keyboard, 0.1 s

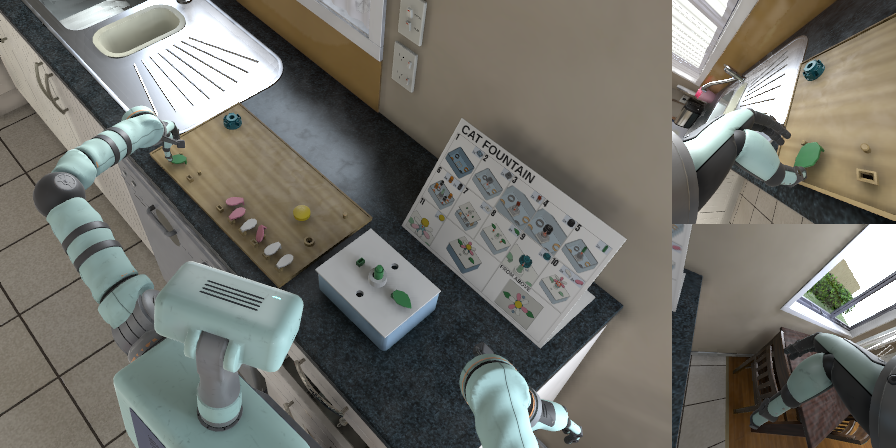R 301 984 338, 0 100 0, 100 0 -7, 81, tips 13 -10 103, 18 89 104, 3 90 105. L -411 1212 1126, 0 100 0, -4 0 -100, 43, tips 13 -12 104, 20 -67 105, 5 -67 105. Base. Camera 1269, 0 80 59, 100 0 0

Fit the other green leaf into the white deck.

L> d2 f3 x2 thumb 0 -2 0 index 0 1 0 middle 0 1 0
